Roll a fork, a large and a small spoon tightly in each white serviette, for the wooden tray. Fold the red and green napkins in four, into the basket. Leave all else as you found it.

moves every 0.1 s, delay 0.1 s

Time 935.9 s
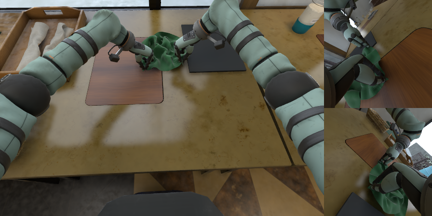C561 R525610365500600500400500501000t512531605i514542605m505538553e577571301 L491617362501600501402502478000t513471606i515459605m505464562e435569294 E497546

Lt502483494i502516493
L500501498m500500497
Lt502484494m500500497
hold
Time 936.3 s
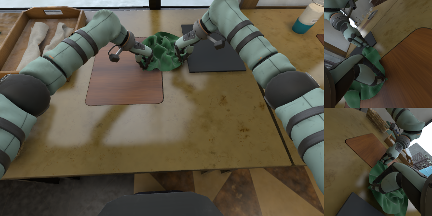C561 R525610365500600500400500501000t512531605i514542605m505538553e577570300 L491617362501600501402502478000t511470605i515461604m505463559e435569293 E497546

L500502499m500500497
hold
Lm500500498
Lm500500498
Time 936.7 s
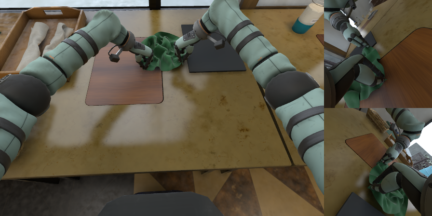C561 R525610365500600500400500501000t512531605i514542605m505538553e577571301 L491618362501600501402502478000t510470604i515462604m505463554e436569294 E497546

hold
Lm500499498
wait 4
L499497499
L498493499
L498490498499499499500
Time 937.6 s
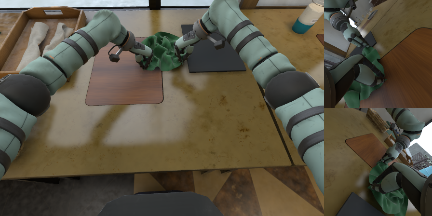C561 R525610365500600500400500501000t512531605i514542605m505538553e577570300 L491617362501600501402502478000t510470604i515462604m505462553e435568293 E497546

L498488498
L499488498
L499488498
L498488498
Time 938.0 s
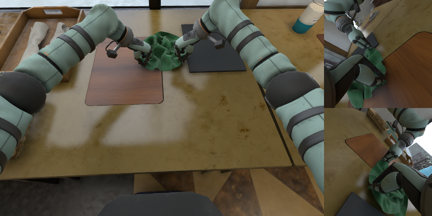C561 R525610364500600500400500501000t512531605i514542605m505538553e577570300 L490613362502600500403502477000t509470604i515462604m505462553e433567293 E497546

L498489499
hold
L500497498
hold
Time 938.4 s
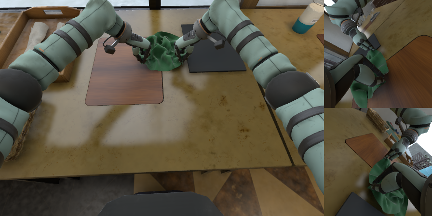C561 R525610364500600500400500501000t512531605i514542605m505538553e577570300 L490610362502600500403502477000t509470604i515462604m505462553e433566294 E497546

hold
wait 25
R499490497499500500500 L496490497500501500500
R499483496 L492483496499502500500
R499480495499500500500 L490480496499503501500
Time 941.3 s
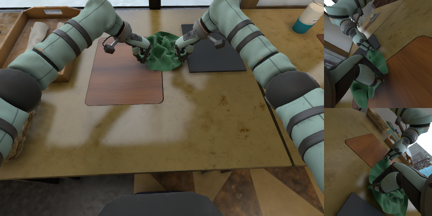C561 R525608364500600499400500501000t512531605i514542605m505538553e578569300 L489607361502600500402502478000t509470604i515462604m505462553e431564293 E497546

R499480495499500500500 L490480496499503501500
R499480495498500500500 L491481496499503500500
R499480496 L491481496498503500500
R499480496499500500500 L491481496498503500500
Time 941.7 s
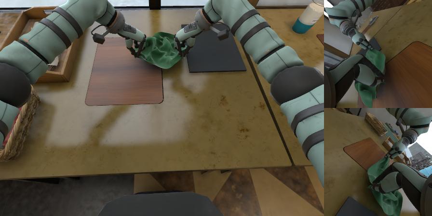C561 R524600363500600497400500501000t512531605i514542605m505538553e579566301 L485600360502600498402501483000t509470604i515462604m505462553e429560294 E497546

R499481495498500500500 L491481496499502500500
R498481495 L491480496499502501500
R498480496499500500500 L491480495499503501500
R496479494499500500500 L489480493498503500500
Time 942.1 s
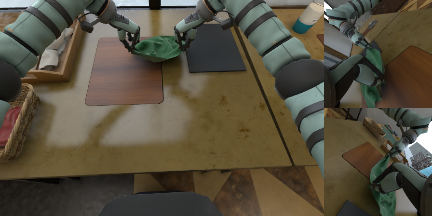C561 R524592361500600495400500501000t512531605i514542605m505538553e579562302 L481591359501600496401500486000t509470604i515462604m505462553e427556294 E497546

R492478492498499500500 L487479492498502500500
R491478491498498500500 L488478492499502500500
R490478491499498500500 L487478491499502500500
R491478491499498500500 L487478491498502500500
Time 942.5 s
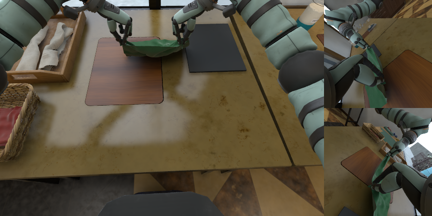C561 R521583358500600493400500499000t512531605i514542605m505538553e578558303 L475583356501600494401500490000t509470604i515462604m505462553e422552293 E497546

R491479491498498500500 L487478491
R491478492498498500500 L487478492499502500500
R491478492499498500500 L488478492498502500500
R491478492499498500500 L488478491498502500500
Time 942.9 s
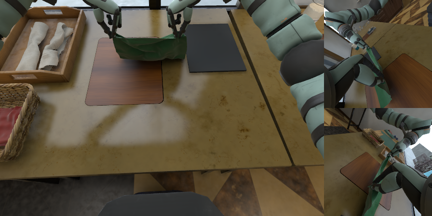C561 R516574355501600491400500496000t512531605i514542605m505538553e576552305 L470574353501600492400500493000t509470604i515462604m505462553e418547292 E497546

R491478491 L488479490
R491479488499499500500 L487479488499501500500
R491480484 L487479485
R491480483499500500500 L487480483498500500500
